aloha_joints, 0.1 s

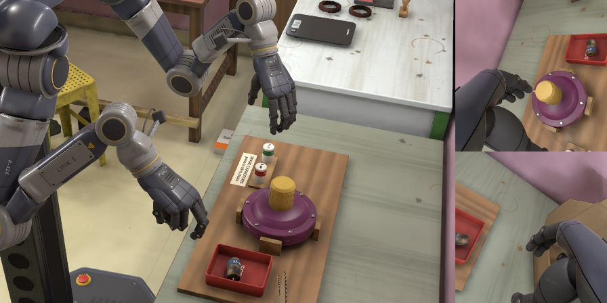R joints 95 32 -90 136 21 -96 29, 366 -275 247, 0 0 -100, 97 -23 0, 60, tips 15 9 124, 23 84 126, 6 84 125, -10 40 66, -21 39 59. L joints 6 40 -19 101 31 -110 -17, 473 79 287, -9 10 -99, -66 74 13, 90, tips 15 6 125, 21 -99 126, 4 -99 125, -13 -100 122, -28 -100 105. Torso joints 674. Base. Camera 599 -1160 1123, -13 78 -61, 98 19 4
[0.097, 0.698, -0.339, 1.764, 0.547, -1.927, -0.305, 0.94, 0.015, 0.006, 0.125, 0.021, -0.099, 0.126, 0.004, -0.099, 0.125, -0.013, -0.100, 0.122, -0.028, -0.100, 0.105, 1.662, 0.561, -1.572, 2.375, 0.360, -1.676, 0.500, 0.63, 0.015, 0.009, 0.124, 0.023, 0.084, 0.126, 0.006, 0.084, 0.125, -0.010, 0.040, 0.066, -0.021, 0.039, 0.059, 0.674, 0.000, 0.000, 0.000]

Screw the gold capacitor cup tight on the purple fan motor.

done
